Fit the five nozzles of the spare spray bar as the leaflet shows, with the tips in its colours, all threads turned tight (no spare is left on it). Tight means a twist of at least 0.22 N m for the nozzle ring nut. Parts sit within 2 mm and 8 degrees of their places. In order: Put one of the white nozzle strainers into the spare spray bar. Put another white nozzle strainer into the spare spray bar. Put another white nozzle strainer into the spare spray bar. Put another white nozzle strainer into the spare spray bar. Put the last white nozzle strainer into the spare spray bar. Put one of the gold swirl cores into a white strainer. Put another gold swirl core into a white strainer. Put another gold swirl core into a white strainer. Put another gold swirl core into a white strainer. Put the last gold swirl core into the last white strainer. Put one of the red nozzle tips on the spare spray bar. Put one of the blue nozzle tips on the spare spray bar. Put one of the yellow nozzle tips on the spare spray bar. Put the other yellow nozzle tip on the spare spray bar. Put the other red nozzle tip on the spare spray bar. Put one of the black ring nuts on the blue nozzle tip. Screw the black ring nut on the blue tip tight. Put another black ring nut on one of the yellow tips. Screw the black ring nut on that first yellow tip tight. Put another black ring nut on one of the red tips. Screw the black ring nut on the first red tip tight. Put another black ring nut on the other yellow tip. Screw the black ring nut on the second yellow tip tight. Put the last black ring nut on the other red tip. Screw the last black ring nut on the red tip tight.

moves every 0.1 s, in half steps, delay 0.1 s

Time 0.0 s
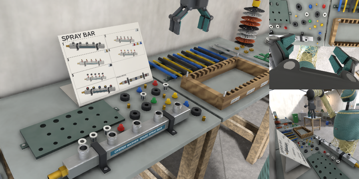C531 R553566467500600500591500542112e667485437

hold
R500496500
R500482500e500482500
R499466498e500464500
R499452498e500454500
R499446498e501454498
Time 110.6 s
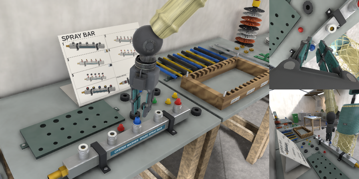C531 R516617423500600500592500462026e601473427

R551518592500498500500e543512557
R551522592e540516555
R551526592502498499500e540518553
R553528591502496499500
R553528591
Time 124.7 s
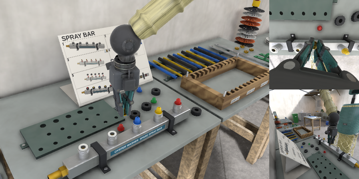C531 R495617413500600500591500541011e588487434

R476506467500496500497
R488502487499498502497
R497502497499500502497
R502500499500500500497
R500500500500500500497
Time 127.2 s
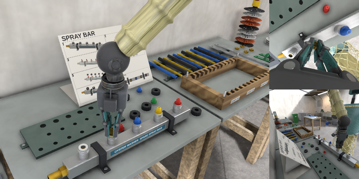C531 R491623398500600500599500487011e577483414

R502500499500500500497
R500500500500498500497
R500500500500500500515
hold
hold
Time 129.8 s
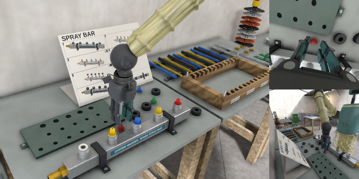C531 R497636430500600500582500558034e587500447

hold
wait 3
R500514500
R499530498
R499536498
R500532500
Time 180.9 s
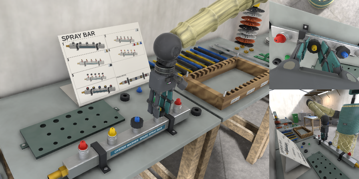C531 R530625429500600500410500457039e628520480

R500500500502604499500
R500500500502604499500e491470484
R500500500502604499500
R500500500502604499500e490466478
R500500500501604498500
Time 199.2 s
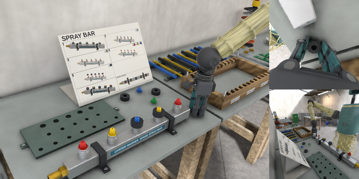C531 R575645463500600500496500600041e670517482

R495456495500446500500
R492454494500416500500e525502499
R491456490498400501500e521510502
R489460489498394501500e515508502
R486464487500394500500e507506502
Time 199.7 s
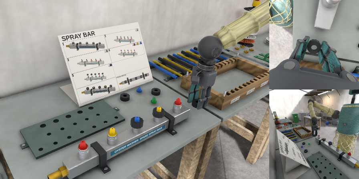C531 R573633461500600500429500570041e675517482

R484468486500394500500e503508503
R484468486500394500500e501506502
R484470486500396500500e499506502
R483470484500394500500e497506503
R481472485498394501500e493506504
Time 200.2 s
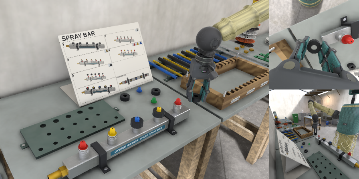C531 R568625457500600500402500478041e675518482

R481472483498394501500e490504503
R478472479500396500500e487504504
R475472476500396500500e480504503
R472472475498398501500e476500503
R472478475498426501500e473496501
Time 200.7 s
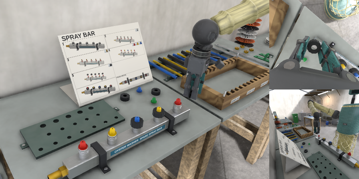C531 R562617452500600500464500407041e670519483

R475486478500460500500e473494499
R486494487500482500500
hold
hold
R500500500
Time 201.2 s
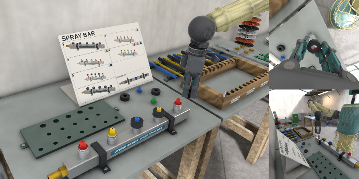C531 R559615449500600500482500402041e667518483

hold
hold
hold
hold
hold
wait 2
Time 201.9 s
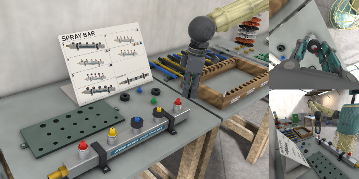C531 R559615449500600500482500402041e667518483

R483500492
R465500487
R458502485
R465506485
R477508492
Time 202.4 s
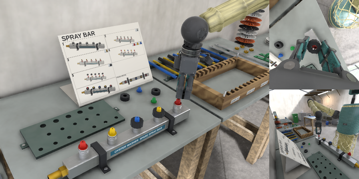C531 R551616446501600500482500402041e657515482

R486508496
R495512497
R499516498
R499520498
R499520498500504500500
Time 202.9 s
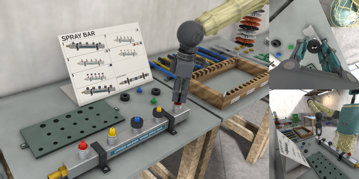C531 R549620445500600500482500402041e654516483

R500520500500520500500e493508504
R500520500500536500500e492504502
R500516500501540502500e493498498
R499512498502540499500e491494496
R500506500502540499500
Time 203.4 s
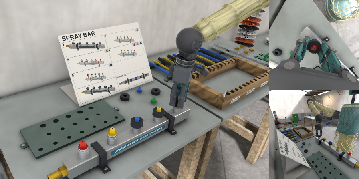C531 R549625445500600500454499411040e652517483

R500504500502548499500
R501506502502570499500e491482490
R502506501499592498500
R502506501499602498500e487472485
R502504501501604498500
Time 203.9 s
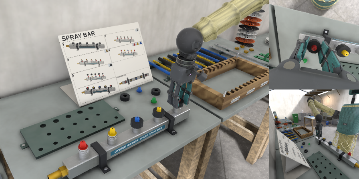C531 R549625445499600499408499461040e650511480

R502504499501606498500e484468480
R502504499501606498500
R502504499499608498500e478464475
R502504499499608498500
R502504499499610498500e475460470
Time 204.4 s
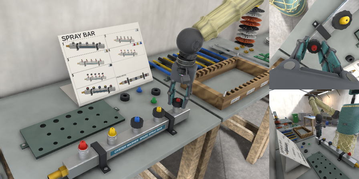C531 R549625445499600500418499557040e646501473

R502504499499610498500
R502504499499610498500e471458464
R502504499499610498500
R502504499499612498500e462452453
R502504499499616496500
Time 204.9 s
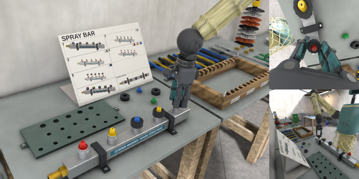C531 R549625445499600500507500600040e638488462

R502502499499618498500e454448440
R502500499499620498500
R502498499499620498500
R502498499499620498500e449454423
R502496499499620498500
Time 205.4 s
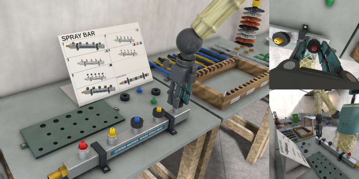C531 R549625445500600500593500537040e625474444

R502494499499620498500e446460420
R502492499501620498500e444464418
R500492500501620498500e446470418
R500492500501618498500e446476418
R500492500501584498500
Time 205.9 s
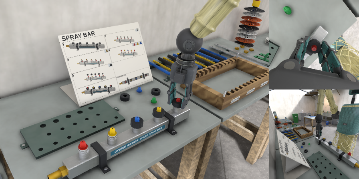C531 R549625445499600500574500432040e611466423

R500492500501536498500
hold
hold
R500492500500500500514
hold
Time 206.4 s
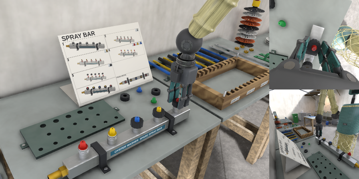C531 R549625445500600500562500422044e608465420

hold
hold
R500502500499486498500
R499504498499442498500
R501506498500402500500e541518565
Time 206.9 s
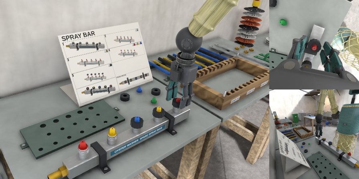C531 R549624445501600500576500435054e610466422

R500504500499386502500
R501500502498384501500
R500500500500384500500e556534580
R499500498500386500500
R500500500500384500500e556544580
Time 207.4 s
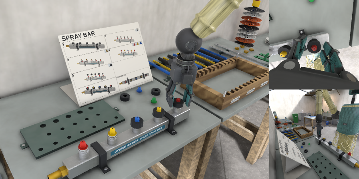C531 R549625445500600500589500546054e625474444

R500500500498386501500
R499500498498386501500e552554573
R500500500501384502500
R502500499501384502500e541556559
R499500498500386500500
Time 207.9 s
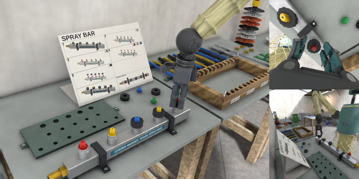C531 R549625445500600500510500599054e638488462

R500500500500388500500e532554549
R499500498500390500500
R499500498498390501500e526550540
R499500498498390501500
R500500500500392500500e521544531
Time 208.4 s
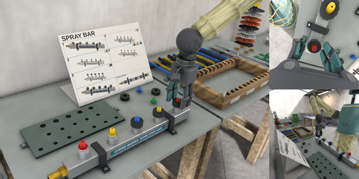C531 R549625445500600500419500559054e646501474

R500500500500394500500
R500500500500396500500e517538524
R499500498500394500500
R501500498500394500500e514534519
R499500498500396500500
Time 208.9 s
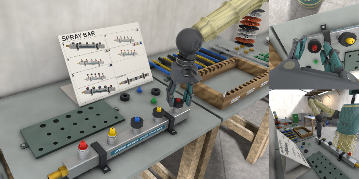C531 R549625445500600500407500464054e650511480

R500500500498396501500e511532518
R498500501498394501500
R500500500500408500474e510526514
R499500498500448500500
hold
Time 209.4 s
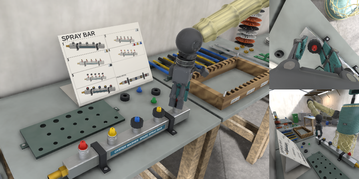C531 R549625445500600500463500407041e652518483

hold
R500500500500514500500
R500500500500552500500
R500500500502588499500e493478490
R500500500502602499500
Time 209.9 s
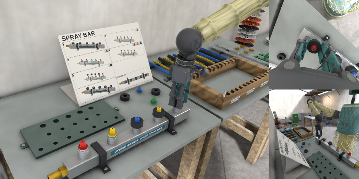C531 R549625445500600500434500425041e651515482

R500500500500606500500
R500500500502604499500e489468482
R500500500501602498500
R500500500499606498500e486466479
R500500500501608498500
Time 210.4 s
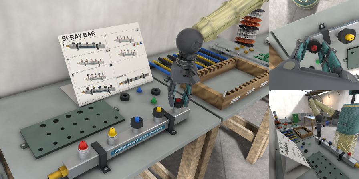C531 R549625445499600500403499524040e649507477

R500500500501608498500e480462474
R500500500501608498500
R500500500499610498500e477458469
R500500500499608498500
R500500500499608498500e471454463
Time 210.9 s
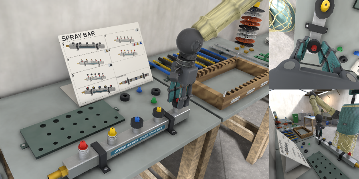C531 R549625445499600500460500592040e643495469

R500500500499610498500
R500500500499612498500e466452453
R500500500499614498500
R500500500499618498500e459448441
R500500500499620498500
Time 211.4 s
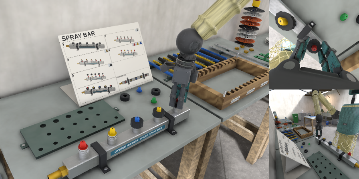C531 R549625445500600500561500579040e633482455

R500500500499620498500e449452429
R499500498499620498500
R499498498500618500500e445458422
R499498498500618500500
R499498498499620498500e442470421
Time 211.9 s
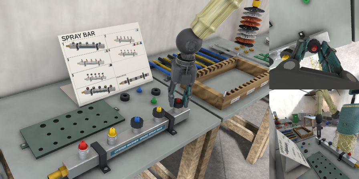C531 R549625445500600500598500480040e618470435

R499498498501588498500
R499498498502540499500
hold
hold
R499498498500498500513
